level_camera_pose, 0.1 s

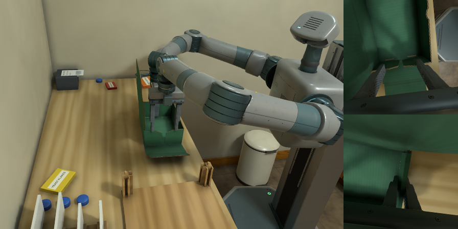R -31 688 1174, 0 100 -2, -19 1 98, 14. L 11 622 952, 0 100 0, 98 0 17, 83. Base. Camera 711, 3 51 86, 100 -7 0
R492672543500600498481501598014 L503656488500600500598500517083 B500500500

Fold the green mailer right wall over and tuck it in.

R492673544500600500482500598010 L503659488500600500598500517084
